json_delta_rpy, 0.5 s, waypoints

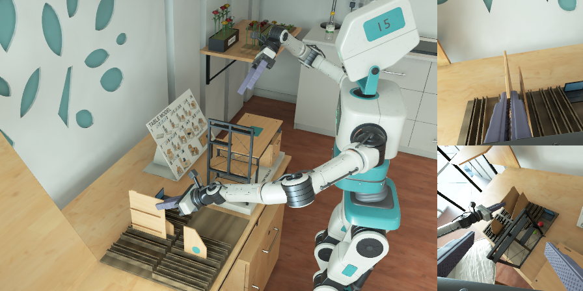R 505 -71 502, 38 65 -66, 35 -76 -55, 128. L 734 327 191, 85 -17 -50, -20 -98 0, 4. Base. Camera 280 1554 1248, 17 -83 -52, -98 -21 2

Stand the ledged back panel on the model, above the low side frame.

{"right": {"position": {"x": -0.6, "y": 0.0, "z": 0.4}}, "left": {"position": {"x": -54.3, "y": 47.1, "z": 63.0}, "rotation": {"roll": -13.4, "pitch": -6.5, "yaw": 7.2}, "grip": 0.00}, "base": {"forward": -0.1, "left": 0.0, "turn_left": 0.0}}
